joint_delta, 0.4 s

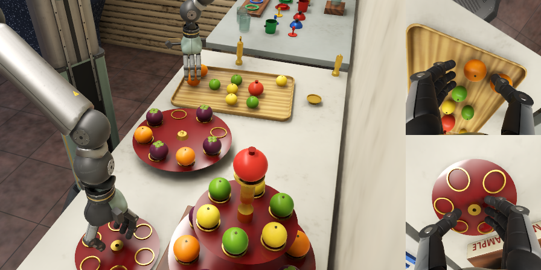R joints 78 30 -123 56 -51 12 31, 603 -331 847, 0 0 -100, -5 100 0, 43, tips 0 -32 145, 23 29 146, 0 29 146, -23 29 146. L joints 55 78 -115 133 -42 -42 85, 201 320 869, 1 0 -100, -74 67 -1, 68, tips 0 43 145, 23 -41 147, 0 -42 147, -23 -42 147. Torso joints 888. Base. Camera 1129 -557 1585, -55 55 -63, 71 70 0

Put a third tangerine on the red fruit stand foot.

R500500500500500500500499t500500500i500500500m500500500r500500500 L494505497496514500485501t500500500i500500500m500500500r500500500 B500500500
